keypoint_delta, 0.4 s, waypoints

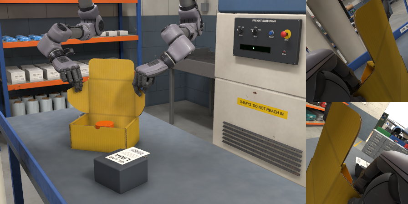R -293 301 1354, 27 96 -12, 59 -26 -76, 0, tips 15 39 124, 21 53 124, 5 50 125, -11 41 59, -27 38 55. L -50 302 1284, -29 96 4, 91 26 33, 0, tips 15 -38 123, 21 -51 125, 5 -49 125, -12 -41 57, -27 -38 53. Base. Camera 505, 0 26 97, 100 1 0

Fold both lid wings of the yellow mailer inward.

R531501476485503505505501518t503526488i499488495m500487492r500501497l500501498 L461501496511502497509502517t503475488i499513494m500512493r500500499l500499499 B500500500
